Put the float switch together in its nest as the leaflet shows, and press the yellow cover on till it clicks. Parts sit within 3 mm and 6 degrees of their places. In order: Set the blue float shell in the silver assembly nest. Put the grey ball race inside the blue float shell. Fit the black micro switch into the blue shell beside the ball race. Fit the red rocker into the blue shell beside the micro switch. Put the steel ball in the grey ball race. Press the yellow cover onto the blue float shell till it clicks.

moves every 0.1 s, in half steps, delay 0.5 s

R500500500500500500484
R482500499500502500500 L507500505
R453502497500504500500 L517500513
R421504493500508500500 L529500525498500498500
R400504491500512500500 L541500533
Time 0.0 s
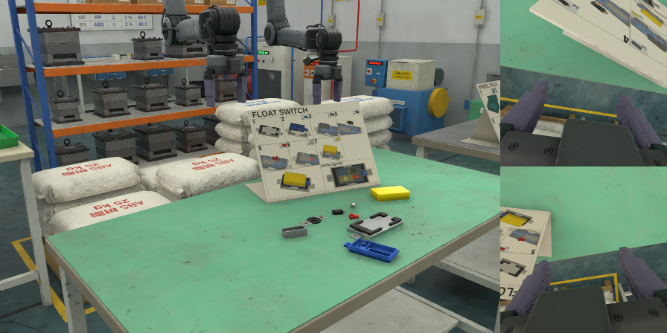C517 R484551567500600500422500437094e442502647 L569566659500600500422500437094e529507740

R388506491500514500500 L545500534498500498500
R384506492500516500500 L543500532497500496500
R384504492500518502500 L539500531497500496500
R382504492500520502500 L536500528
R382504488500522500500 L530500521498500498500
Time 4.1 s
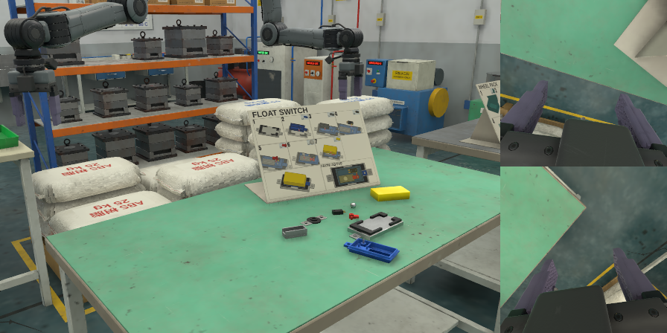C517 R373557530500600500400500496078e413484609 L597566689504600497433500425094e526507749

B519491579
B519491578
B519491576
B518492574
B516492570
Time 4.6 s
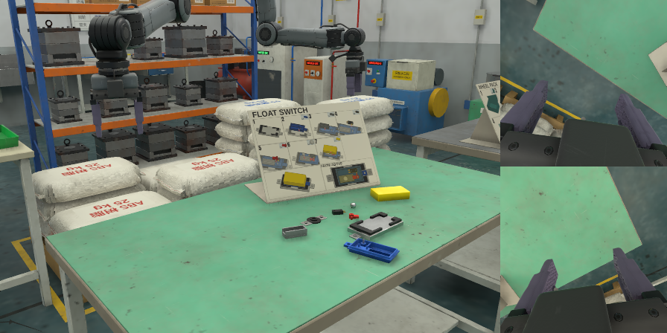C517 R434557502500600500405500469078e451484589 L606566716504600498456500410094e521507755

B515493564
B514493558
B512494551
B510495543
B508496535
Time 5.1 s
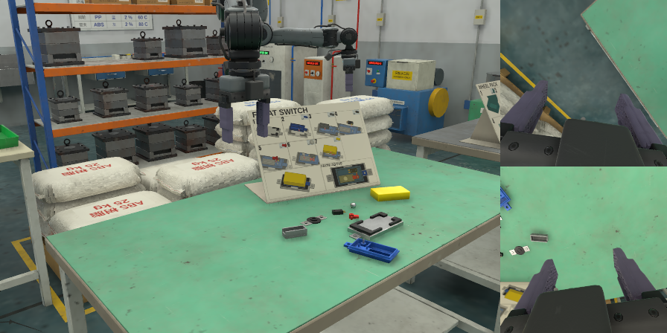C517 R505557489500600500419500442078e495484577 L605566745505600499485500401094e513507756

B506497526
B504498517
B502499508
hold
hold
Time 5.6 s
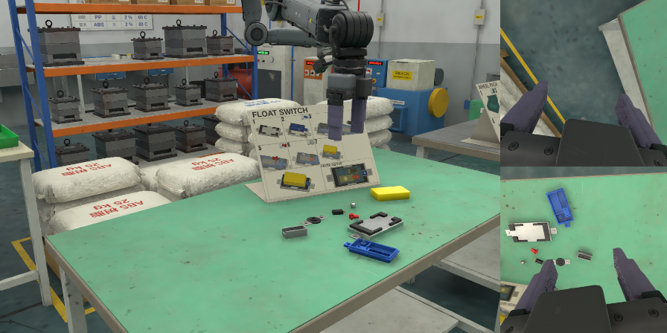C517 R556557493500600500433500426078e527484577 L599566765505600500506500400094e506507756

hold
hold
hold
R500504500 L500504500
R500512500e500512500 L500512500e500512500
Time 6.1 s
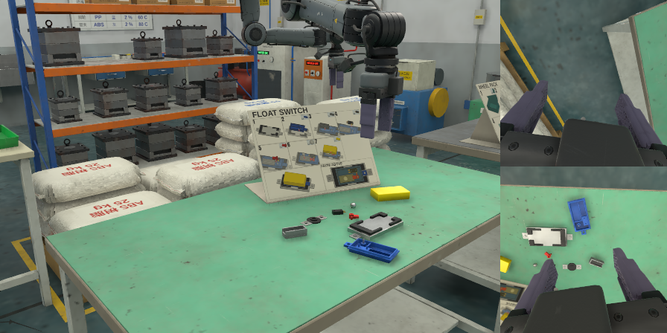C517 R569557496500600500437500422078e536484579 L597566770505600500512500401094e505507756

R500520500e500524500 L500520500e500522500
R500528500e500532500 L500528500e500530500
R500534500e500536500 L500536500e500536500
R500544500e500540500 L500544500e500540500
R500552500e502538498 L500550500e500540500
R500548500e502538498 L500548500e500540500
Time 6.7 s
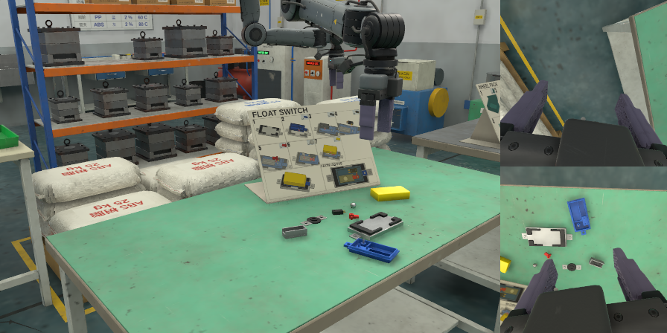C517 R569558496500600500437500422078e536485579 L597567770505600501512500401094e505508756

R500540498e500540500 L500542500e500540500
R500538500e500540500 L500538500e500540500
R500540500e500540500 L500538500e500540500
R500542500e500540500 L500540500e500540500
R500538500e500540500 L500540500e500540500
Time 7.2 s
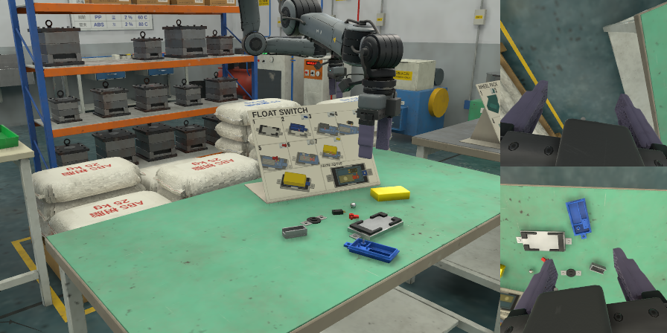C517 R569569497500600500437500422078e536495578 L597578770505600501512500401094e505518756

R500538500e500540500 L500540500e500540500
R500540500e500540500 L500538500e500540500
R500538500e500540500 L500536500e500540500
R500540500e500540500 L500540500e500540500
R500540500e500540500 L500540498e500540500
